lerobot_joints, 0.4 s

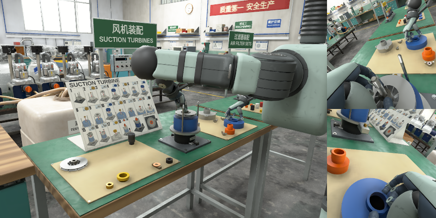R joints 100 66 46 77 24 -45 -92, 467 -354 26, -27 33 -90, 76 65 0, 21, tips 13 15 91, 14 62 92, 5 37 62, -8 34 55. L joints 96 35 80 95 37 -15 -63, 497 5 141, -30 -31 -90, -65 76 -4, 12, tips 15 -22 91, 15 -55 92, 6 -38 52, -8 -36 46. Torso joints 743. Base. Camera -164 769 416, 70 -67 -26, -69 -73 1
{"right_j1.pos": 99.9, "right_j2.pos": 65.6, "right_j3.pos": 46.2, "right_j4.pos": 77.5, "right_j5.pos": 23.6, "right_j6.pos": -44.7, "right_j7.pos": -91.9, "right_grip.pos": 27, "right_thumb_x.pos": 13.2, "right_thumb_y.pos": 15.2, "right_thumb_z.pos": 90.5, "right_index_x.pos": 13.6, "right_index_y.pos": 61.8, "right_index_z.pos": 91.6, "right_middle_x.pos": 5.3, "right_middle_y.pos": 36.5, "right_middle_z.pos": 62.2, "right_ring_x.pos": -8.2, "right_ring_y.pos": 34.1, "right_ring_z.pos": 55.0, "left_j1.pos": 95.6, "left_j2.pos": 35.0, "left_j3.pos": 79.5, "left_j4.pos": 95.5, "left_j5.pos": 37.2, "left_j6.pos": -15.2, "left_j7.pos": -62.9, "left_grip.pos": 15, "left_thumb_x.pos": 14.9, "left_thumb_y.pos": -21.7, "left_thumb_z.pos": 90.9, "left_index_x.pos": 15.3, "left_index_y.pos": -54.6, "left_index_z.pos": 92.3, "left_middle_x.pos": 5.5, "left_middle_y.pos": -37.9, "left_middle_z.pos": 52.4, "left_ring_x.pos": -8.3, "left_ring_y.pos": -36.3, "left_ring_z.pos": 46.4, "t1.pos": 743.3, "forward.pos": 0.0, "left.pos": 0.0, "turn_left.pos": 0.0}

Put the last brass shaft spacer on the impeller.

{"right_j1.pos": 97.8, "right_j2.pos": 66.2, "right_j3.pos": 50.0, "right_j4.pos": 77.2, "right_j5.pos": 26.4, "right_j6.pos": -44.2, "right_j7.pos": -93.8, "right_grip.pos": 6, "right_thumb_x.pos": 14.2, "right_thumb_y.pos": 28.1, "right_thumb_z.pos": 87.1, "right_index_x.pos": 15.9, "right_index_y.pos": 47.9, "right_index_z.pos": 86.7, "right_middle_x.pos": 5.3, "right_middle_y.pos": 36.6, "right_middle_z.pos": 57.1, "right_ring_x.pos": -8.2, "right_ring_y.pos": 34.2, "right_ring_z.pos": 51.7, "left_j1.pos": 101.8, "left_j2.pos": 39.3, "left_j3.pos": 84.1, "left_j4.pos": 97.8, "left_j5.pos": 44.1, "left_j6.pos": -20.5, "left_j7.pos": -60.5, "left_grip.pos": 20, "left_thumb_x.pos": 13.4, "left_thumb_y.pos": -18.9, "left_thumb_z.pos": 90.9, "left_index_x.pos": 14.3, "left_index_y.pos": -59.6, "left_index_z.pos": 91.3, "left_middle_x.pos": 5.5, "left_middle_y.pos": -36.0, "left_middle_z.pos": 60.2, "left_ring_x.pos": -8.3, "left_ring_y.pos": -33.1, "left_ring_z.pos": 52.6, "t1.pos": 744.2, "forward.pos": 0.0, "left.pos": -0.1, "turn_left.pos": 0.0}
